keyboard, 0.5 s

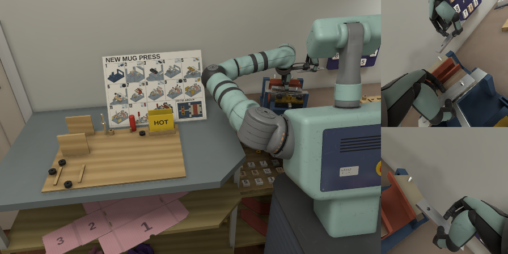R 513 526 1245, 0 100 1, -11 -1 99, 9, tips 14 23 91, 15 53 92, 5 38 53. L 390 571 1158, 13 99 -9, -17 -6 -98, 9, tips 14 -24 91, 15 -53 92, 5 -38 53. Base. Camera 688, -2 54 84, 100 3 0

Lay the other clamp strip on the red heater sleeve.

R> x9 L> f5 x9
